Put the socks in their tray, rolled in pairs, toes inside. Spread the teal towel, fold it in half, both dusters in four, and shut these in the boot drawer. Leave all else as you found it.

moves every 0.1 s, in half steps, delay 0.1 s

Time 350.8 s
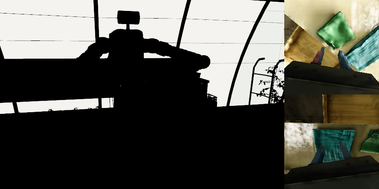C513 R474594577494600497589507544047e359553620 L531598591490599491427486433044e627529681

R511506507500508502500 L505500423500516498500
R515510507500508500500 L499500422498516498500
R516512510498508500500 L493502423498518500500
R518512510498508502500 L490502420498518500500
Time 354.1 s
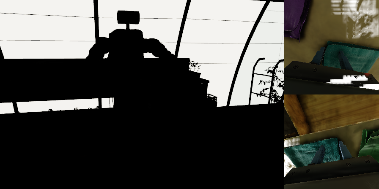C513 R494620584490599498597510521047e378567622 L508620524490599498403490478047e566536639

R502508502500500500497 L502508502
R502506502500500500509 L500504502500500500497
L499502504500500500496
L501502504500500500509
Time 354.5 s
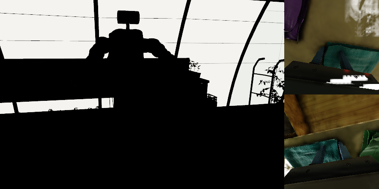C513 R494622584490599498597510522044e379568622 L508622524490599498403489478043e565537639

hold
hold
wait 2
R498502502498500500495 L498500502500500500495
R496502501498500502490 L496500501500500502490
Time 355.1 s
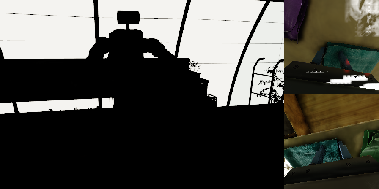C513 R494622584490599498597510522046e379568622 L508622525489599498403489478046e565537639

R494502501499500504500 L493500503
R494502501499500504490 L493500503499500504490
R492502500499500504500 L493500503499500504495
R490502500499500506500 L493502503499500504490
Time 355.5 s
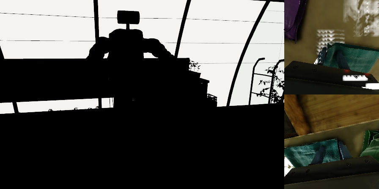C513 R493622584488599497597512522046e379567622 L507622524487599497403487478035e565538640

R492502500499500506490 L493502503499500504500
R492502500499502506490 L495502503499500504496
R496502501499502506495 L494502501499500504500
R494502501499500506490 L496502501499500506495
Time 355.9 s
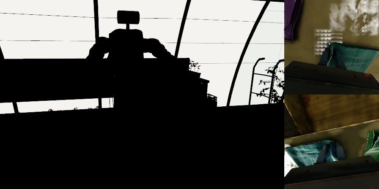C513 R492622583484599496596516521026e379567622 L506622524484599496404484478021e565539640

R492502500498500508500 L493502503498500508500
R492502500498500508491 L493502503498500508492
R492502500499500506492 L491502502499500506492
R490506500500500502494 L491504502500500502495
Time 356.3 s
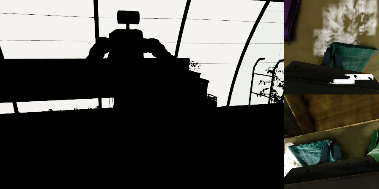C513 R490621583479598495595522521012e380566621 L505621524479598495405478478011e566540641

R492506500500500502494 L491504502500502500495
hold
L500508502500500500500
hold
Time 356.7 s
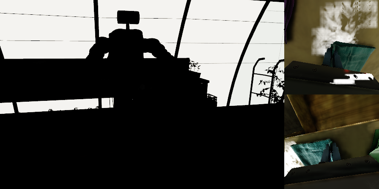C513 R489621583478597494595523520008e380565620 L503621524478597495405478479008e565540641

L500506502
L500506502
R499508504 L500504502
R499498504502498498500 L500494502500500498500
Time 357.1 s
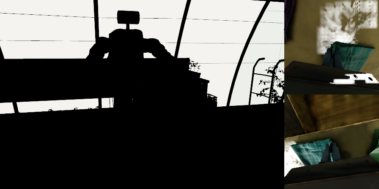C513 R489621583478597495595523520008e380565620 L504621524478597495405477479008e565540641

R499484504501498496500 L500480500
R497472503501498496500 L498468500501498496500
R497460505501498496500 L498458502
R495452505501498496500e494478488 L495448503499498496500
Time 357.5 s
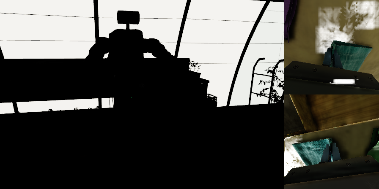C513 R488616582480598495595520522008e378564620 L503616523480598496405479478007e566538640

R495448505501498496500e492462480 L497446503e481474485
R495444503501498494500e489450475 L493444503501500494500
R494442501502500492500e486458482 L492442500502500492500
R488440499504500493500e483474492 L484438500502500492500
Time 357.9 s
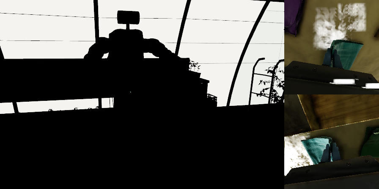C513 R487606583484599496596516523008e373555616 L501605523484599496404484477007e567530638

R486432499504500491500e482480496 L482430498502500490500
R486426499502500490500e481480496 L484426498502500490500
R485428501502500490500e476460488 L485428501502500490500
R487432501502500490500e477442483 L489430502502498490500
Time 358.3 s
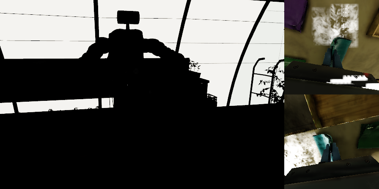C513 R484593582490599497597510523008e369551616 L498593522490599497403490477007e565524636

R490430500502498490500e480452487 L493428503502498492500
R491432504504494493500e487472493 L503432507504494493500
R490430508503490495500 L510430510503490495500
R491430512501486494500 L516432518501486496500
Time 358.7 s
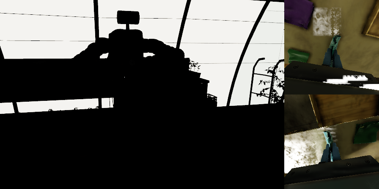C513 R481577582497600499596504527008e362539613 L497577523496600499404496473007e564513634

R493436515501486496500e490460491 L523434524501486496500
R494446517501486496500e486446489 L524446528501486494500
R492458517503484497500e485456493 L526458531501484494500
R492478517503478497500 L527478535501478496500
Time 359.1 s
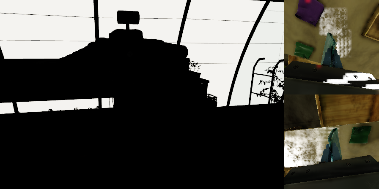C513 R479567585499600499594501535008e359532612 L502566527499600499407499464007e570509635

R492490517500472498500 L532490538502472498500
R492496517500468500500 L536496547502468500500
R492494519500466500500 L541494554500466500500e548508523
R493494521500466500500 L543494561500466500500e551506526
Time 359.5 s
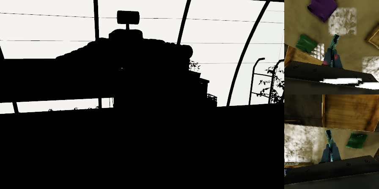C513 R477565588500600500582500557008e355528613 L509565537500600500418500443007e584508641

R493494521500468500500 L546494568500468500500e556508531
R491496521500468500500 L547496572500468500500e559512536
R491496521500466500500 L549496575502466500500
R494496519500466500500 L546494576502466500500
